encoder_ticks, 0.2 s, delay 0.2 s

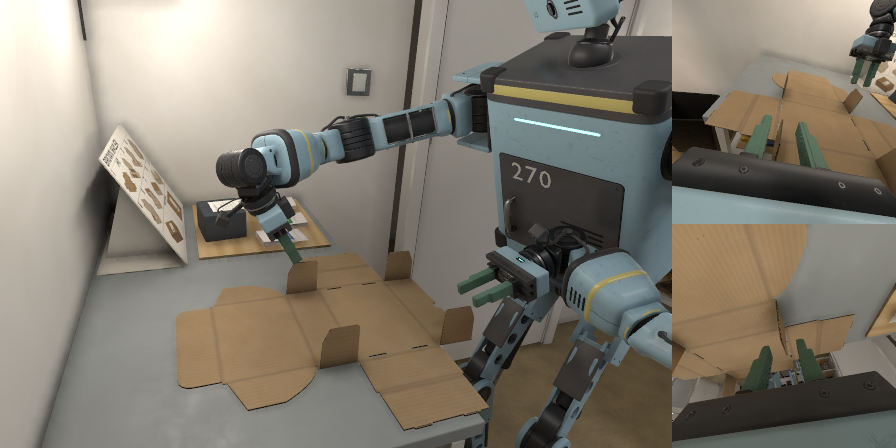R joints 96 23 -70 46 86 -113 36, 560 -253 901, -46 10 -88, -21 -98 0, 35. L joints 62 26 -103 137 -40 -101 83, 347 39 903, 93 -20 -31, -21 -98 0, 35. Torso joints 445. Base. Camera 930 473 1301, -51 -78 -38, -85 53 5
3135,2308,1256,2571,3022,767,2456,35,2755,2348,875,3604,1596,897,2991,35,445,0,0,2048

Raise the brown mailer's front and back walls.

3104,2296,1249,2543,3006,805,2431,35,2735,2362,843,3523,1564,960,3061,35,445,0,0,2048
